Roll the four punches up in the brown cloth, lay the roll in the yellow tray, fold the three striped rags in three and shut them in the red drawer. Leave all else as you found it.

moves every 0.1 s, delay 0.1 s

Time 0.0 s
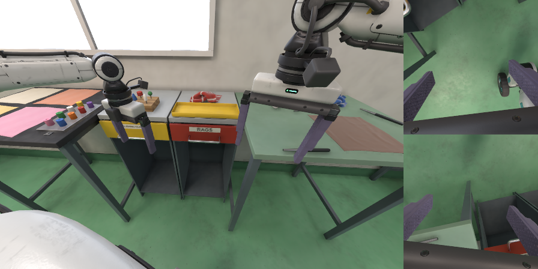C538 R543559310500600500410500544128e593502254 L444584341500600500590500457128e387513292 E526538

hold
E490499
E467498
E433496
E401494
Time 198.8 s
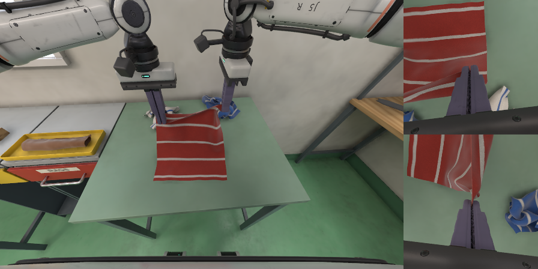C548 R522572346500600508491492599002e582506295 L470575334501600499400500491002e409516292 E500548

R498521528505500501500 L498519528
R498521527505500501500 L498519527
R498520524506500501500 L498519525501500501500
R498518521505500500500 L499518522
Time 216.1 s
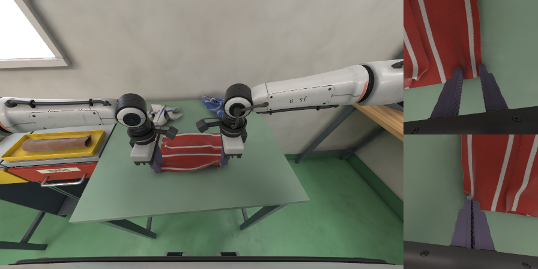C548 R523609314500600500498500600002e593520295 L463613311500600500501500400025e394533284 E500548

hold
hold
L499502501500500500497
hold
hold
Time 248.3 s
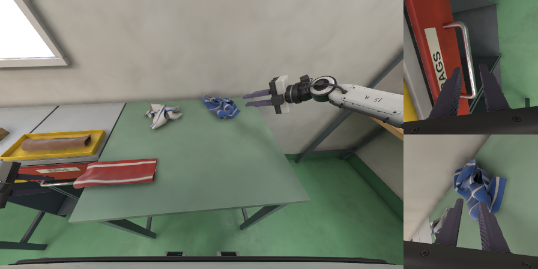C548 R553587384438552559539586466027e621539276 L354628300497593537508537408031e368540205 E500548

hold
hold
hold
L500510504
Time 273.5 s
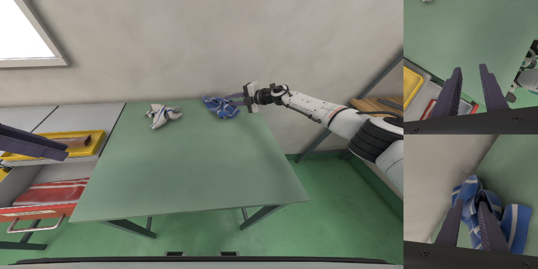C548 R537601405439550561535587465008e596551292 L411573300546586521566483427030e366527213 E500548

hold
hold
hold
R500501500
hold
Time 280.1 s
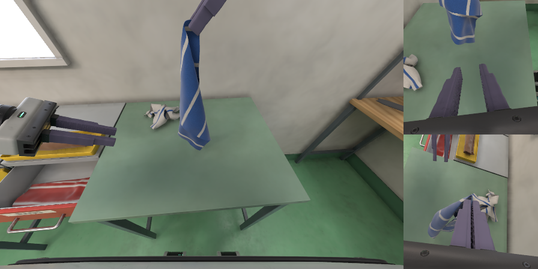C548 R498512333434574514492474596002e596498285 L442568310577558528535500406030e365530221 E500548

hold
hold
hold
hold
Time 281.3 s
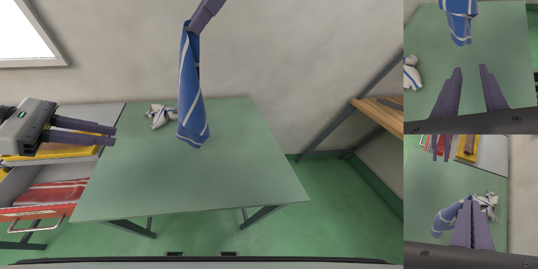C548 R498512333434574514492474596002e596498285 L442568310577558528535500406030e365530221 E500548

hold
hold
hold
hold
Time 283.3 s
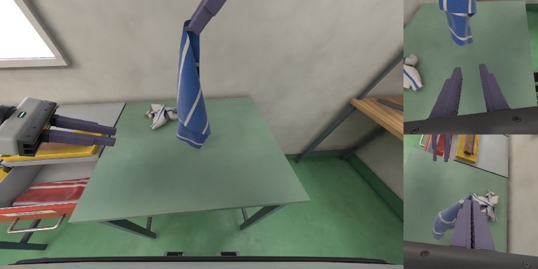C548 R498512333434574514492474596002e596498285 L442568310577558528535500406030e365530221 E500548

hold
hold
hold
hold
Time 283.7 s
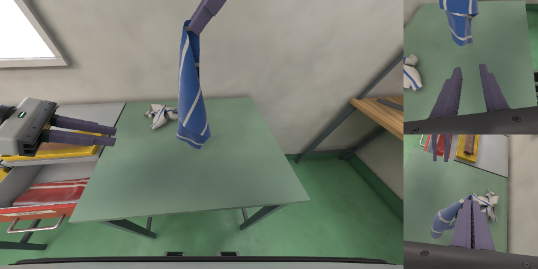C548 R498512333434574514492474596002e596498285 L442568310577558528535500406030e365530221 E500548

hold
hold
hold
hold
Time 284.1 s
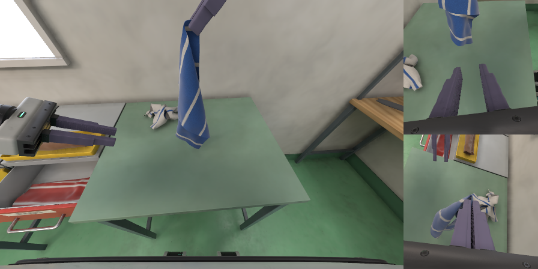C548 R498512333434574514492474596002e596498285 L442568310577558528535500406030e365530221 E500548

hold
hold
R501500500503495498500 L502500502501500498500
R502500500507490496500 L503499503501500497500
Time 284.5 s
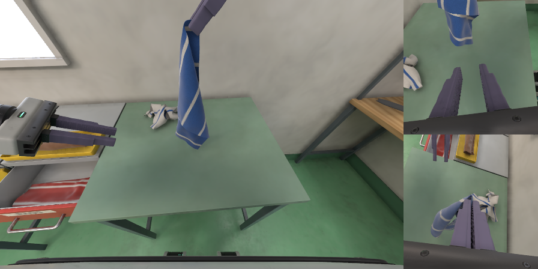C548 R498512333435575513488473595002e596498286 L443568311577557529535500406030e365530221 E500548

R502500501508488495500 L503498504501500497500
R502500501507487494500 L504497504502500497500
R502499501508487494500 L504498504502500497500
R502499500508486494500 L504498504502500496500
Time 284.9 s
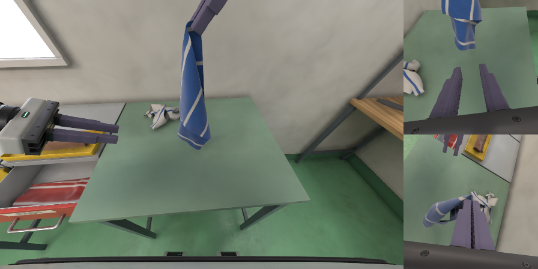C548 R499512333439579510468464587002e592497287 L444567313580552530535501406030e365531222 E500548

R503499500509486494500 L504498504502500496500
R503500501509486494500 L504498504502499496500
R503500501509486494500 L504498504502499497500
R502500500509485494500 L504497504502500497500
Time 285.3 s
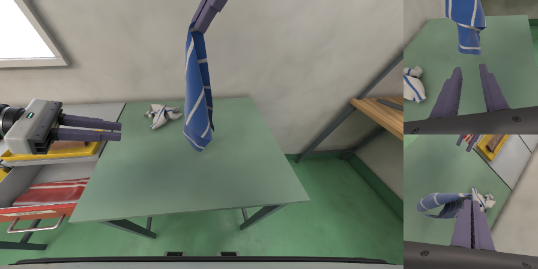C548 R501512334444583508446457572002e588496288 L446566314582547532535502406030e365531222 E500548

R503500501509485493500 L505498504502500496500
R503500501509485493500 L504498504502499496500
R503499501509485493500 L503498504502499497500
R503499501509485493500 L504498503502500497500
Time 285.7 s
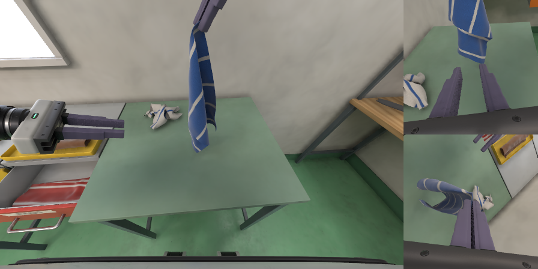C548 R502512334451587508427454551002e583495289 L448565316585541534536503407030e365531223 E500548

R503500500509485494500 L504498504502500497500
R502500500509485494500 L503498503501500497500
R503499501509485493500
R502499501509486493500 L501500501
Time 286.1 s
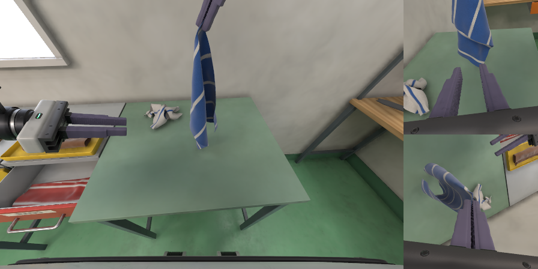C548 R503511334458590509414457526002e580493289 L449565317586537534536503407030e365532224 E500548

R502500501509486494500
R503500501509486494500 L500500500
R503500500509486494500
R502500500508486494500
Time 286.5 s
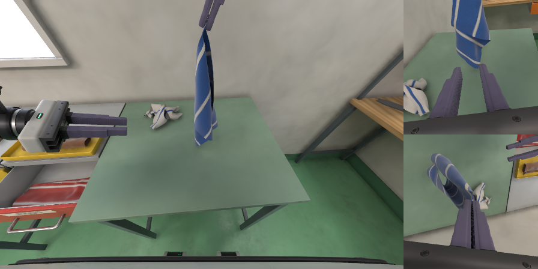C548 R504511334464592514407464501002e578492289 L449565317586537534536503407030e365532224 E500548

R502499501508487494500
R503499501508487495500
R503500500508488495500
R502500500506489495500
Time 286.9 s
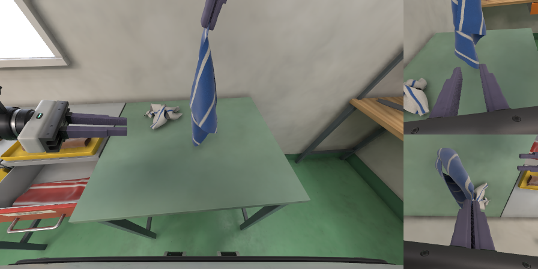C548 R505511335469593518406473478002e578491288 L449565317586537534536503407030e365532224 E500548

R501500501504493497500
hold
hold
hold
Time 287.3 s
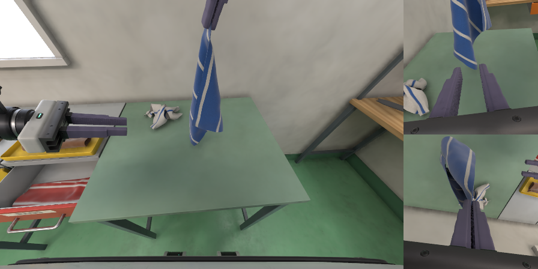C548 R506511335470593520407476471002e578491288 L449565317586537534536503407030e365532224 E500548

hold
hold
hold
hold
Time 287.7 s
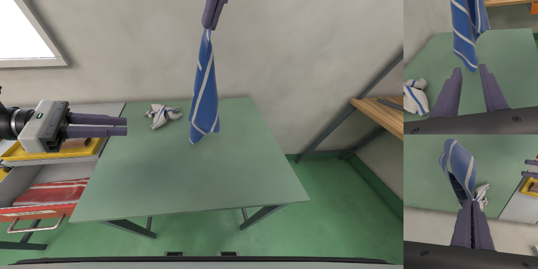C548 R506511335470593520407476472002e578491288 L449565317586537534536503407030e365532224 E500548

hold
hold
hold
hold
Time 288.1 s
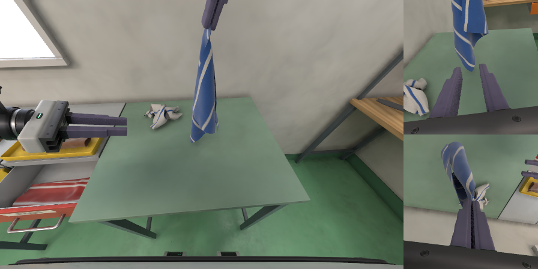C548 R506511335470593520407476472002e578491288 L449565317586537534536503407030e365532224 E500548

hold
hold
hold
hold
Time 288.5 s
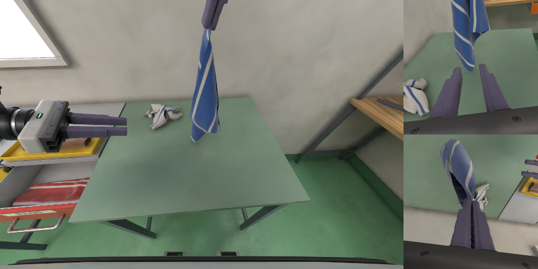C548 R506511335470593520407476472002e578491288 L449565317586537534536503407030e365532224 E500548

hold
hold
hold
hold
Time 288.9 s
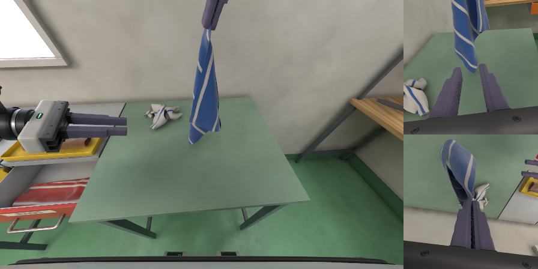C548 R506511335470593520407476472002e578491288 L449565317586537534536503407030e365532224 E500548

hold
hold
hold
hold
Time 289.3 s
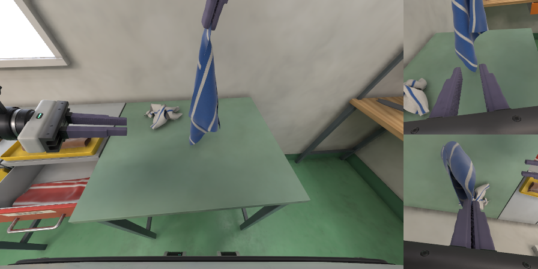C548 R506511335470593520407476472002e578491288 L449565317586537534536503407030e365532224 E500548

hold
hold
hold
hold
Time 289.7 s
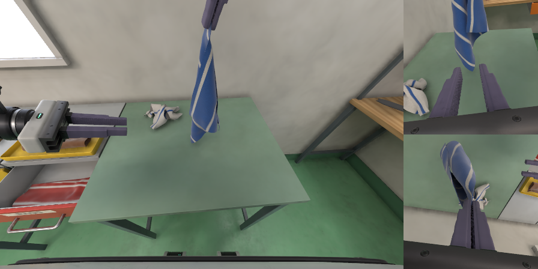C548 R506511335470593520407476472002e578491288 L449565317586537534536503407030e365532224 E500548

hold
hold
hold
hold
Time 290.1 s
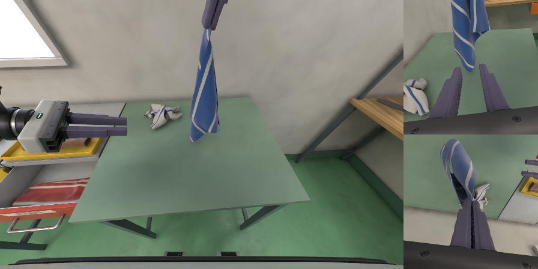C548 R506511335470593520407476472002e578491288 L449565317586537534536503407030e365532224 E500548

hold
hold
hold
hold
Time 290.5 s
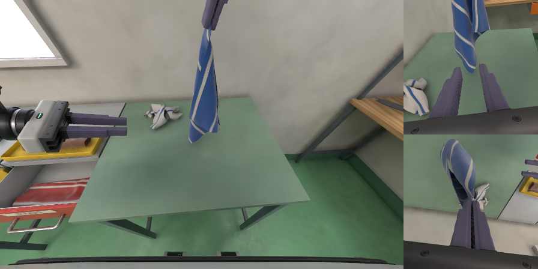C548 R506511335470593520407476472002e578491288 L449565317586537534536503407030e365532224 E500548

hold
hold
hold
hold
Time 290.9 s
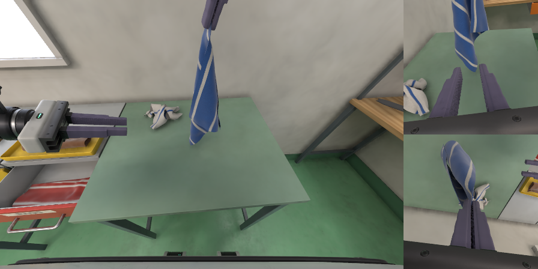C548 R506511335470593520407476472002e578491288 L449565317586537534536503407030e365532224 E500548

hold
hold
hold
hold
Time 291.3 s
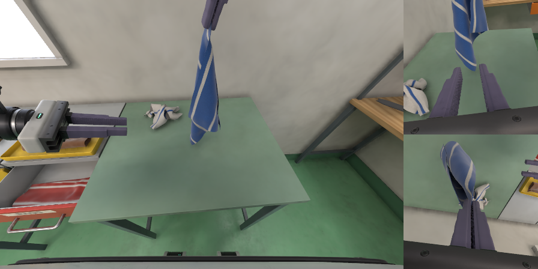C548 R506511335470593520407476472002e578491288 L449565317586537534536503407030e365532224 E500548

hold
hold
hold
hold
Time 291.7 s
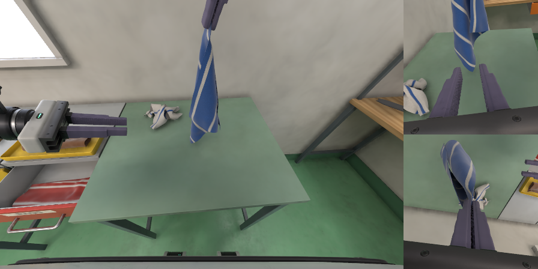C548 R506511335470593520407476472002e578491288 L449565317586537534536503407030e365532224 E500548

hold
hold
hold
hold
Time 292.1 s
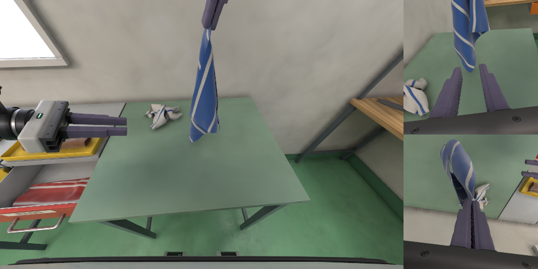C548 R506511335470593520407476472002e578491288 L449565317586537534536503407030e365532224 E500548

hold
R498500499501496499500e499497498 L507498503500504500500
R496500499501492499500 L514497506500507500500
R494500500502490499500 L517497508500509500500
R494500500502489499500 L518497508499510500497
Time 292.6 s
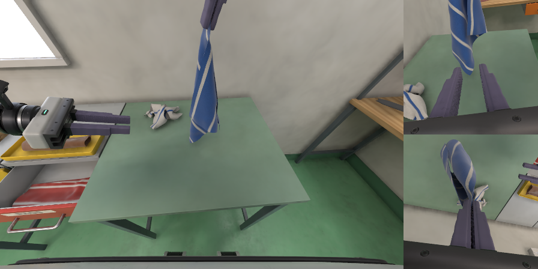C548 R505511335469593519409477464002e577491288 L453564319588537528529503404030e365535232 E500548

R494500500502488499500 L519497508499510500500
R494500500502488499500 L519496508499510500500e508506535
R494500499502488499500 L519496508499511500500e509502534
R494500499503488499500 L519496508500511500500e511503533
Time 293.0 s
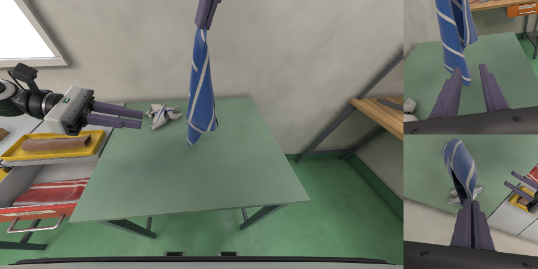C548 R502511335468593516417480448002e574491289 L461562323592538512513501401027e369537248 E500548

R494500500503489499500 L519497508500510500500
R494499500502489499500 L518497508499509500500
R494500499502489499500 L517497508499509500500
R495500499502491499500 L515497507500508500500
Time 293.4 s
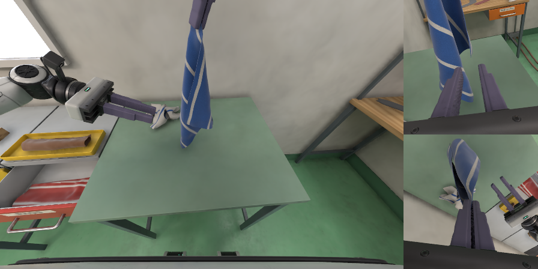C548 R499511334467593513428484433002e571492290 L470561326593538497497500400027e375539262 E500548

R498500500501495500500 L509498504500505500500
L503499501
hold
hold
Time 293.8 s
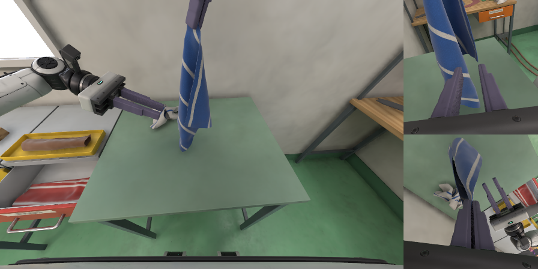C548 R498511334466593512432485428002e571492290 L473560328592538491491500400027e378540266 E500548

hold
R500500500
hold
hold
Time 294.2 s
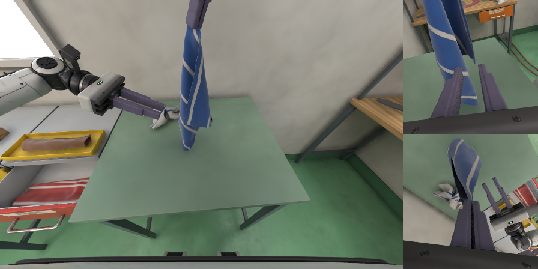C548 R498511334466593512432485428002e571492290 L473560328592538492491500400027e378540266 E500548

hold
hold
hold
hold
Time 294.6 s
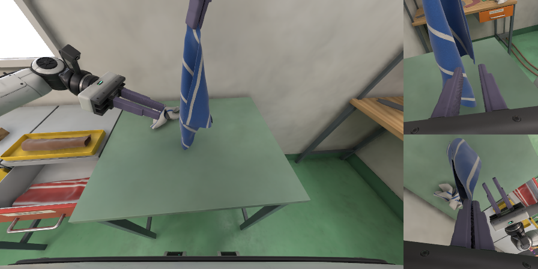C548 R498511334466593512432485428002e571492290 L473560328592538492491500400027e378540266 E500548

hold
hold
hold
hold
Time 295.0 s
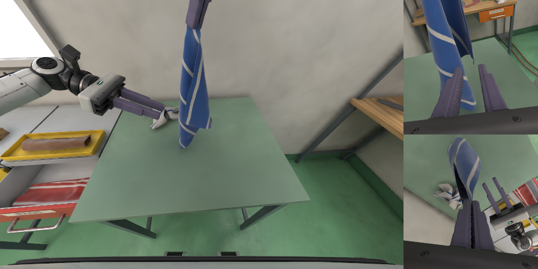C548 R498511334466593512432485428002e571492290 L473560328592538492491500400027e378540266 E500548

hold
hold
hold
hold
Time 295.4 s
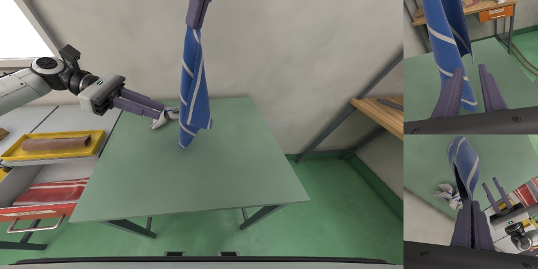C548 R498511334466593512432485428002e571492290 L473560328592538492491500400027e378540266 E500548

hold
hold
hold
hold
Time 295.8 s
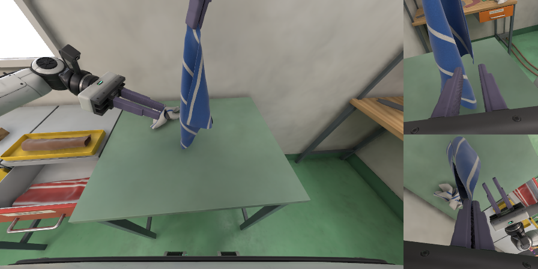C548 R498511334466593512432485428002e571492290 L473560328592538492491500400027e378540266 E500548

hold
hold
hold
hold
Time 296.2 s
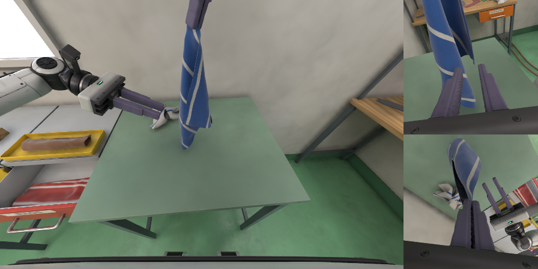C548 R498511334466593512432485428002e571492290 L473560328592538492491500400027e378540266 E500548

hold
hold
hold
hold
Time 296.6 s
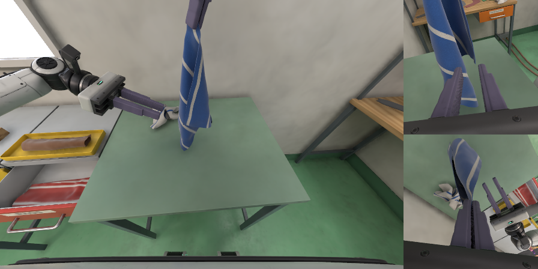C548 R498511334466593512432485428002e571492290 L473560328592538492491500400027e378540266 E500548

hold
hold
hold
hold
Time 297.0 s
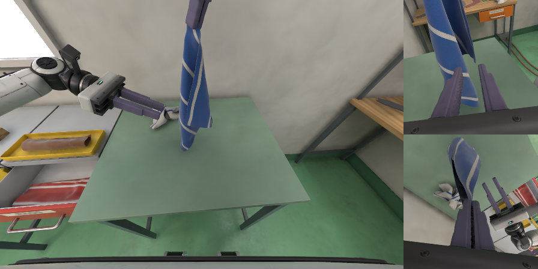C548 R498511334466593512432485428002e571492290 L473560328592538492491500400027e378540266 E500548

hold
hold
hold
hold
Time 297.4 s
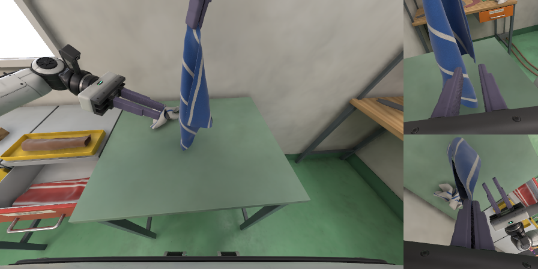C548 R498511334466593512432485428002e571492290 L473560328592538492491500400027e378540266 E500548

hold
hold
hold
hold
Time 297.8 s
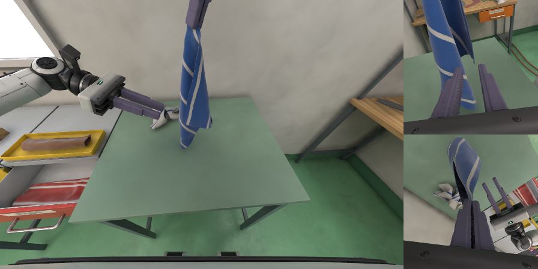C548 R498511334466593512432485428002e571492290 L473560328592538492491500400027e378540266 E500548

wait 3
L509503494500500500496
L519505490
L523507492
L523508496
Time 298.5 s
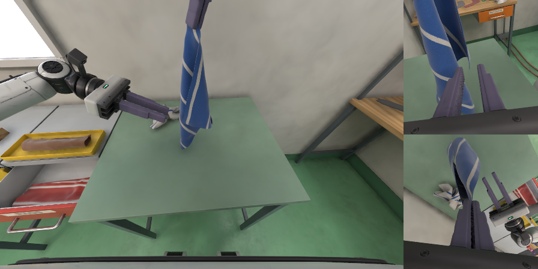C548 R498511334466593512432485428002e571492290 L480562325592538492491500400023e378541267 E500548

L521509497e505501507
L519508498e505500507
L517506499e505501507
L515506499
